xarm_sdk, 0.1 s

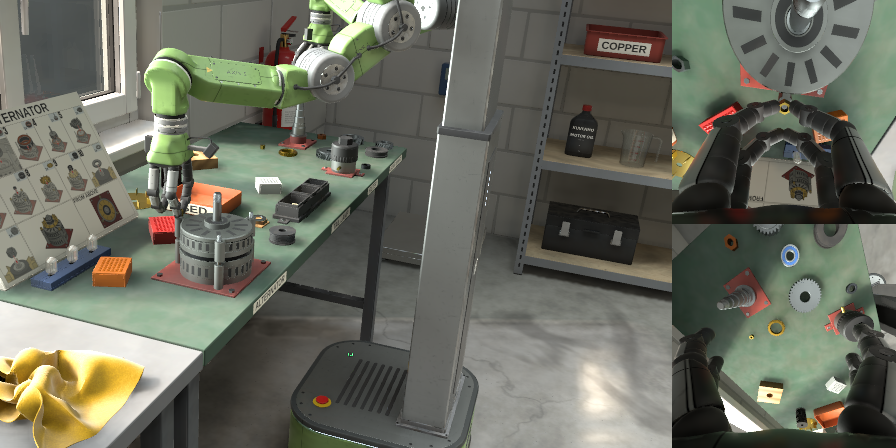R 398 -412 242, 0 0 -100, -87 49 0, 126, tips 19 -83 141, 18 82 142, -18 83 142, -18 -83 141. L 372 490 116, 0 0 -100, -11 99 0, 8, tips 19 12 146, 18 -12 146, -18 -5 145, -18 5 145. Base. Camera -297 1672 614, 26 -90 -36, -95 -30 8
right.set_servo_cartesian([397.6, -411.7, 241.7, -179.9, 0.2, -119.1])
right.set_gripper_position(850)
right.move_thumb(18.8, -82.6, 140.9)
right.move_index(18.4, 82.5, 141.6)
right.move_middle(-18.4, 82.7, 141.5)
right.move_ring(-18.4, -82.7, 140.9)
left.set_servo_cartesian([371.6, 490.4, 116.5, 179.8, 0.2, -173.4])
left.set_gripper_position(51)
left.move_thumb(18.7, 11.8, 146.4)
left.move_index(18.4, -11.7, 146.3)
left.move_middle(-18.4, -5.5, 145.4)
left.move_ring(-18.4, 5.4, 145.3)
base.move(0.0, 0.0, 0.0)

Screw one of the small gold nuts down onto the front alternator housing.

right.set_servo_cartesian([397.5, -411.6, 241.8, -179.9, 0.2, -119.1])
right.move_thumb(18.8, -83.3, 140.5)
right.move_index(18.4, 82.5, 141.5)
right.move_middle(-18.4, 83.4, 141.7)
right.move_ring(-18.4, -83.7, 141.2)
left.set_servo_cartesian([370.3, 481.9, 115.7, 179.9, 0.0, -201.5])
left.set_gripper_position(0)
left.move_thumb(18.6, 0.1, 141.3)
left.move_index(18.4, 4.3, 138.9)
left.move_middle(-18.4, 8.0, 138.2)
left.move_ring(-18.4, -8.2, 138.1)
base.move(-0.2, 0.1, 0.0)
